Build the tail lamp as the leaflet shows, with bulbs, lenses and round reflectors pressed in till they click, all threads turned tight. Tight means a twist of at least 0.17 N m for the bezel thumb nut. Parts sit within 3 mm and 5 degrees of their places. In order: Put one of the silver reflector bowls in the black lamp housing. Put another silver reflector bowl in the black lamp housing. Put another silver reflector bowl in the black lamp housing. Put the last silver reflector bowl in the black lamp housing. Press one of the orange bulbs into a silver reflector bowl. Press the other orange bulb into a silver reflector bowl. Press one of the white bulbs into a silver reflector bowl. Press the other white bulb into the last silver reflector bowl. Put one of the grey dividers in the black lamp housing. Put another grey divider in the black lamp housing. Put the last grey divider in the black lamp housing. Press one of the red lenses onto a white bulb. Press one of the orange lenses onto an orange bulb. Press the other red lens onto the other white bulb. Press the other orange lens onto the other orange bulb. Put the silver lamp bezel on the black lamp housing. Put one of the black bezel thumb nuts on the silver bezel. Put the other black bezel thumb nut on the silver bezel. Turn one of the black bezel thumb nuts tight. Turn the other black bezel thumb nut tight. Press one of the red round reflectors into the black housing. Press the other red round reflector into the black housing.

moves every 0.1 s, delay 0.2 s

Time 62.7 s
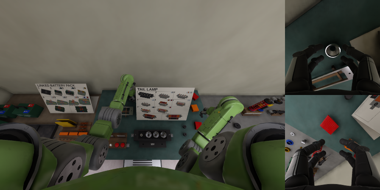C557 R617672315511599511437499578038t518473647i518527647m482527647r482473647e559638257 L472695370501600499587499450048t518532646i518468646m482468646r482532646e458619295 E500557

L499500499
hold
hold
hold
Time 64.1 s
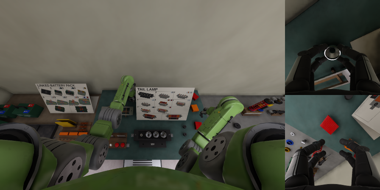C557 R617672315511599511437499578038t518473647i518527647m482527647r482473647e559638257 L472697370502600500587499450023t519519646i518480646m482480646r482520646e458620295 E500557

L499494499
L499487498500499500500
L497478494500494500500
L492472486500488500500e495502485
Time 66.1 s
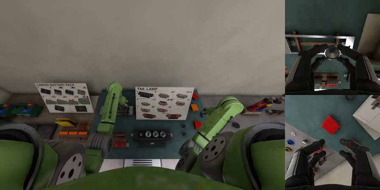C557 R618672314512599510437499578038t518473647i518527647m482527647r482473647e560638256 L458683341502600500600498501022t519519646i518481646m482480646r482519646e451623264 E500557

B455467499
B451464499
B449462499
B450462499
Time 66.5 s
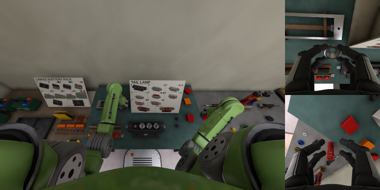C557 R618672314511599511437499578038t518473647i518527647m482527647r482473647e558638259 L457682341502600501600498501022t519519646i518481646m482480646r482519646e449623266 E500557

L498501502 B453464499
B458468500
B463473500
B471479499
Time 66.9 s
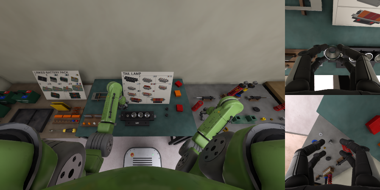C556 R617673316511599511437498578038t518473647i518527647m482527647r482473647e557639261 L456682343501600501600499501022t519519646i518481646m482480646r482519646e448623268 E500557

B480486499
B491493500
hold
hold
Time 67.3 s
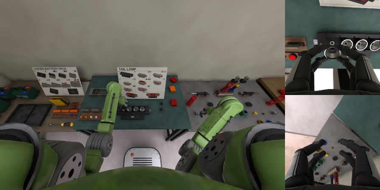C556 R616672316511599511437498578038t518473647i518527647m482527647r482473647e557639260 L456681343501600501600499501022t519519646i518481646m482480646r482519646e449623268 E500557

hold
hold
hold
hold
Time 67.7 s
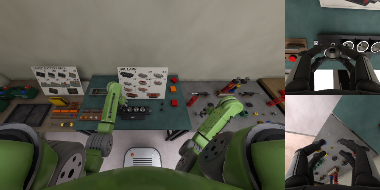C557 R618672315511599511437499578038t518473647i518527647m482527647r482473647e560638256 L457682342502600500600498501022t519519646i518481646m482480646r482519646e451623264 E500557

hold
hold
hold
L499505499
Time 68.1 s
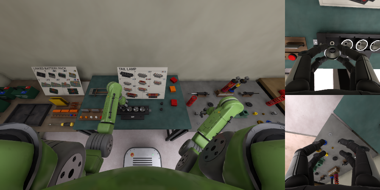C556 R617672315511599511437498578038t518473647i518527647m482527647r482473647e559639258 L457682343501600501600499501022t519519646i518481646m482480646r482519646e450623266 E500557

L499509496500499500500
L499508494
L499505494i501513495m501514494r501487495
Li501513495m501514494r501487495
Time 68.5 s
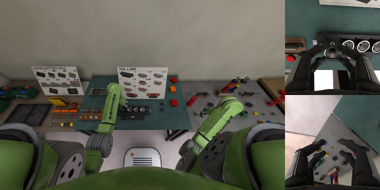C557 R617673315511599511437499578038t518473647i518527647m482527647r482473647e560638257 L457685341502600500600498501022t519519646i518481646m482480646r482519646e451624264 E500557

Li501513495m501514495r501487495
hold
Lt499491497i501512496m501513496r501487496
Li501512496m501513496r501487496
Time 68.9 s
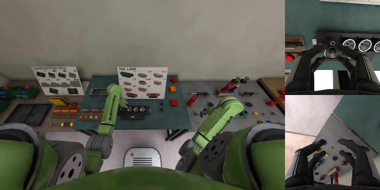C557 R617672315511599511437499578038t518473647i518527647m482527647r482473647e559638258 L457686341501600501600499502022t519519646i518481645m482481645r482520646e450625263 E500557

Li501512496m501513495r501487495
Li501512496m501514495r501487495
Li501512496m501514495r501487495
Li501513496m501514495r501487496
Li501513496m501514495r501487496
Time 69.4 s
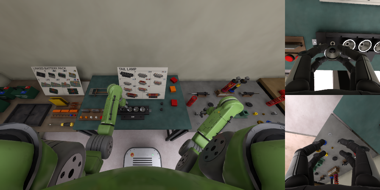C557 R617672315511599511437499578038t518473647i518527647m482527647r482473647e559638257 L457685341501600501600499502022t518519646i518481645m482480645r482519645e451624263 E500557

Li501513496m501514495r501487496
Li501513495m501513495r501487495
Li501513495m501513495r501487495
Li501513495m501513495r501487495
Li501512496m501513496r501487496
Li501512496m501513496r501487496
L500502501i501512496m501513496r501487496
L500505503i501512495m501514495r501487495
L500509504i501513495m501514495r501487495
L500513503i501513496m501514495r501487496
